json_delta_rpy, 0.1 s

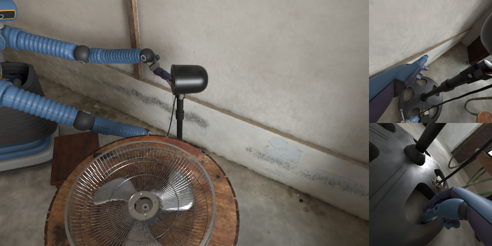R 924 -395 26, -4 -4 -100, 14 -99 3, 9, tips 16 34 144, 23 58 142, 6 58 142, -9 28 62. L 1045 -356 649, -10 -87 -49, -88 -15 45, 5, tips 62 -120 84, 26 -137 132, -5 -143 138, -21 -132 135. Camera 765 -1476 1616, 23 65 -73, 96 -29 5

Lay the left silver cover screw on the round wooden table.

{"right": {"position": {"x": 0.0, "y": 0.0, "z": -1.3}}}
